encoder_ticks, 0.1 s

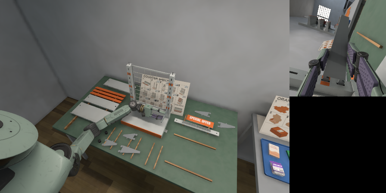R joints -30 58 67 77 46 54 148, 818 -310 902, 1 -100 0, -31 0 -95, 38. Torso joints 619. Base. Camera 140 -499 1796, 64 31 -70, 41 -91 -2
1710,2704,2816,2919,2569,2661,3731,38,619,0,0,2048

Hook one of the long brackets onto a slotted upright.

1720,2708,2809,2901,2565,2668,3738,27,619,0,0,2048
